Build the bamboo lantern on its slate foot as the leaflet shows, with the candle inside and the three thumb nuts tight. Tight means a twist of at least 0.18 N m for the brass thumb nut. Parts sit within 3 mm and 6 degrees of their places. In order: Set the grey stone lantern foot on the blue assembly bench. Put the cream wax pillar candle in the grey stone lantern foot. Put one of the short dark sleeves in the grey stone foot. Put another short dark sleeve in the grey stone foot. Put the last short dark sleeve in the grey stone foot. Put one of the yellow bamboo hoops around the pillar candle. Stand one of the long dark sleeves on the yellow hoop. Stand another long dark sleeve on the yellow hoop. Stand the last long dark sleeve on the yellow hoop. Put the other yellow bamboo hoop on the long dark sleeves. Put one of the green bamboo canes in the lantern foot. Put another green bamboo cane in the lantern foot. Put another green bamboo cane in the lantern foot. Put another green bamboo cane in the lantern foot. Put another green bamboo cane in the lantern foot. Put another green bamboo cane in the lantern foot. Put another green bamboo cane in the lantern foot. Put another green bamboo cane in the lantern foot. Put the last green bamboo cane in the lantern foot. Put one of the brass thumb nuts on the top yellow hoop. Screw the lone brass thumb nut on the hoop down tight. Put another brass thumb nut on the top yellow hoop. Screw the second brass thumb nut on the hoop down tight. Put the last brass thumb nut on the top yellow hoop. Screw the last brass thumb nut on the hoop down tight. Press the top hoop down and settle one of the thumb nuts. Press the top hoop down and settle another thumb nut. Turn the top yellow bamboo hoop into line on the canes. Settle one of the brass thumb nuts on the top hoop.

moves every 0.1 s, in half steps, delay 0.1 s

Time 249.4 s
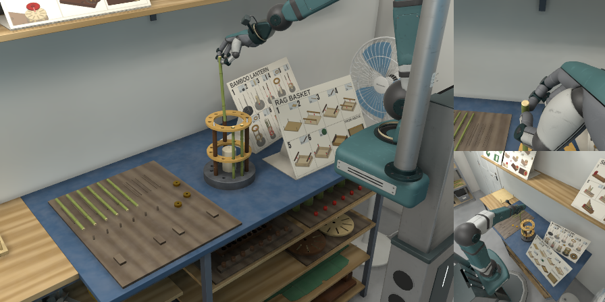C529 R491614601443578475458499591000t518536606i519556608m506545562e608538554

R502516502
hold
R500502500
hold
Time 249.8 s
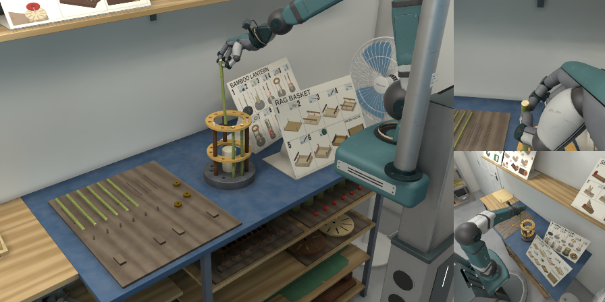C529 R492616601443578475459499591000t518536606i519556608m506545562e607539555

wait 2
R500502500502500502500
R502502502502500504500
R502502502502500506500
R502504502504500506500
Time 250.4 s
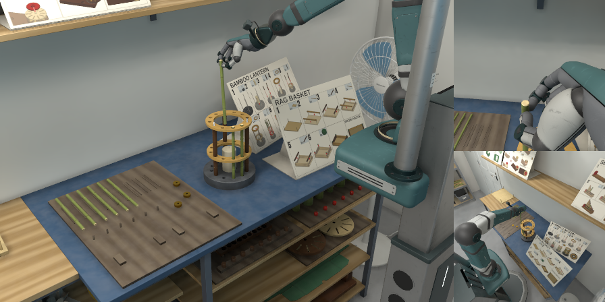C529 R492616602442578476459497591000t518536606i519556608m506545562e607538554

R502504502504500506500
R502506502502500506500
R502508500
R500506500
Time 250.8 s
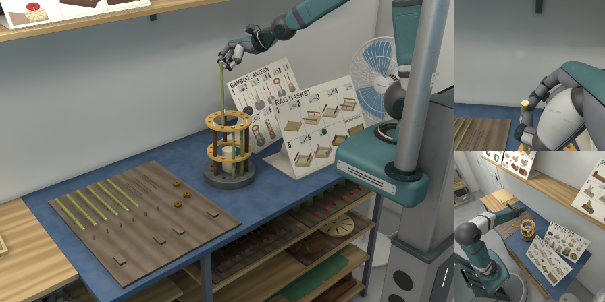C529 R492617602439576478459494591000t518536606i519556608m506545562e608538554

hold
hold
hold
R500504500
R500508500
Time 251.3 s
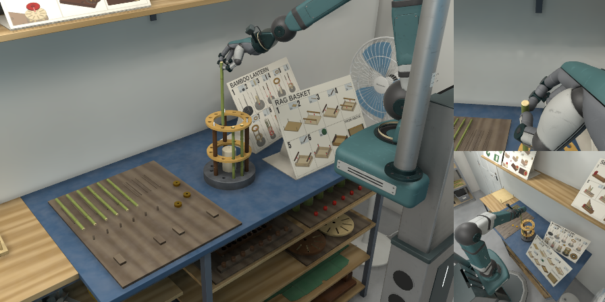C529 R492618602438576478459494591000t518536606i519556608m506545562e607539555

R500512500
R500512500
R500510500
R500508500
